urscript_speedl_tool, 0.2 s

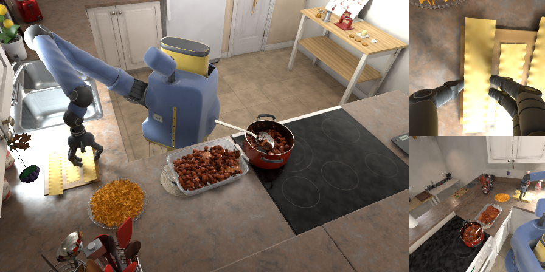R -514 1060 869, -3 100 -1, -93 -3 -36, 50, tips 0 -37 176, 15 35 177, -15 36 177. Base. Camera 1093, 3 71 70, 100 -4 0

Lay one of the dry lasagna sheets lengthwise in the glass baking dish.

speedl(in_tool([-0.001, 0.001, -0.039, 0.00, 0.00, 0.00]), a=5)
rq_move(196)
set_thumb([0.000, 0.000, 0.000])
set_index([0.000, 0.000, 0.000])
set_middle([0.000, 0.000, 0.000])
set_base([0.000, 0.000, 0.00])
